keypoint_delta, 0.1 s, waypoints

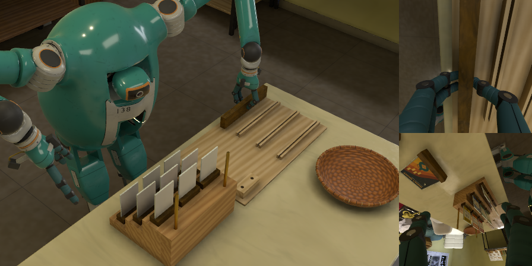R -271 931 930, 46 88 14, -31 1 95, 126, tips 0 -75 146, 12 74 147, -12 74 147. L 237 1225 1653, 0 100 1, 77 0 -64, 16, tips 0 17 145, 12 -16 146, -12 -16 146. Base. Camera 2025, 3 64 77, 100 -5 0

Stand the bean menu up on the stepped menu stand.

R501500501497501498500501499t500500500i500500500m500500500 L493476471489499508511500490t500477488i500519492m500520492 B500500501
